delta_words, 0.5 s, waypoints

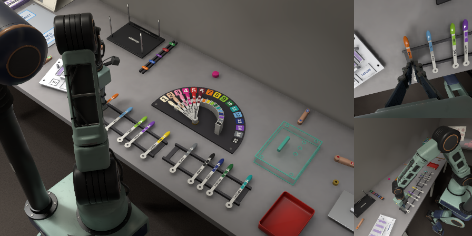R -269 1184 1082, 0 100 1, 77 1 -64, 9. Base. Camera 1238, 0 76 65, 100 0 0

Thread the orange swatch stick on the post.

R right 79 up 66 away 1 ccw 4 close 9 B500500500
